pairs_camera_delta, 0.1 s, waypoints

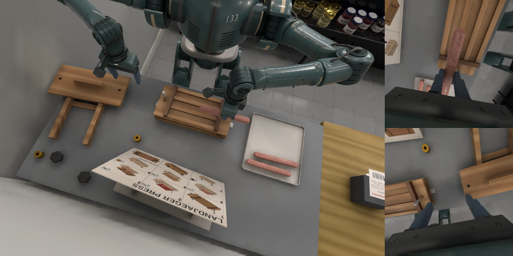R -241 -186 734, -5 35 94, -97 -24 4, 78. L 122 -56 736, -6 35 93, 28 -89 35, 23. Base. Camera 835, 6 -36 -93

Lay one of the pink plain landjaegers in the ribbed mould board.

R: position x=+0 y=+0 z=+0 rotation rx=-0.4 ry=-0.1 rz=-0.9 | L: position x=-90 y=-20 z=+2 rotation rx=+0.1 ry=-0.1 rz=-0.1 grip=-2 | base forward=+0 left=+0 turn_left=+0.0
